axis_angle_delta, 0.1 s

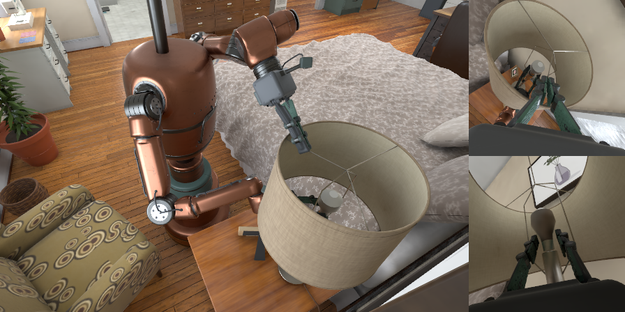R 711 -417 480, 71 -29 64, -37 -93 0, 44. L 607 -384 674, 61 -39 -69, -24 -92 31, 3. Camera 581 -831 1079, -21 65 -73, 95 32 1

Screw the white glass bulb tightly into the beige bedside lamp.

right position: 0.1 -0.1 0.0; rotation: 0.00 0.00 -1.00 6.6; gripper: 2.7
left position: 0.0 0.0 0.0; rotation: 0.20 0.97 0.15 0.2; gripper: 0.0
